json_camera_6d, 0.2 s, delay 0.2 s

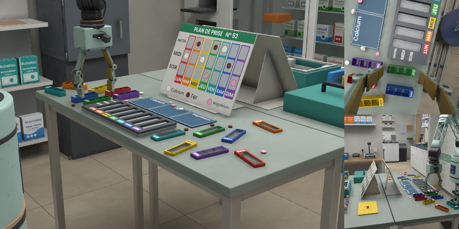R -289 -95 1932, 1 95 30, -75 21 -63, 120. Base. Camera 546, -1 -95 -30
{"arm": {"position": [-0.289, -0.095, 1.932], "rotation": [0.659, 0.219, -0.720, -0.752, 0.206, -0.626], "gripper": 0.120}, "base": [0.000, 0.000, 0.000]}

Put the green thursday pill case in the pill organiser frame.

{"arm": {"position": [-0.287, -0.068, 1.941], "rotation": [0.658, 0.220, -0.720, -0.753, 0.206, -0.625], "gripper": 0.120}, "base": [0.000, 0.000, 0.000]}
